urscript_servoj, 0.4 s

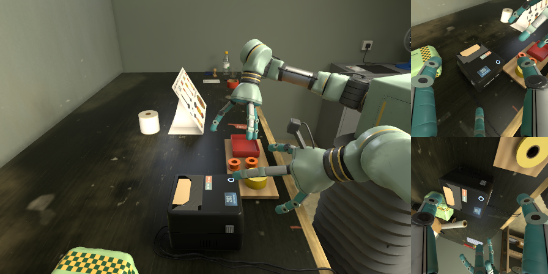R joints 103 54 -78 112 -112 96 71, 510 -200 1101, 34 32 -88, -76 64 -6, 142, tips 0 -82 147, 71 41 147, -71 41 147. L joints 79 37 -57 109 -119 75 -73, 557 29 1111, 40 -71 -58, -62 -67 40, 142, tips 0 82 147, 71 -41 147, -71 -41 147. Torso joints 340. Base. Camera 824 402 1456, -28 -83 -48, -94 33 -1
servoj([1.7924, 0.9348, -1.3700, 1.9575, -1.9617, 1.6812, 1.2394]) # right
rq_move(0) # right
set_thumb([0.000, -0.082, 0.147]) # right
set_index([0.071, 0.041, 0.147]) # right
set_middle([-0.071, 0.041, 0.147]) # right
servoj([1.3721, 0.6472, -0.9869, 1.9077, -2.0800, 1.3077, -1.2714]) # left
rq_move(0) # left
set_thumb([0.000, 0.082, 0.147]) # left
set_index([0.071, -0.041, 0.147]) # left
set_middle([-0.071, -0.041, 0.147]) # left
set_torso([0.340])
set_base([0.000, 0.000, 0.0000])

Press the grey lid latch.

servoj([1.7673, 0.9403, -1.3682, 1.9741, -1.9749, 1.6635, 1.2543]) # right
servoj([1.3488, 0.6524, -0.9912, 1.9190, -2.0928, 1.2912, -1.2675]) # left
set_torso([0.295])
set_base([0.000, 0.000, 0.0002])
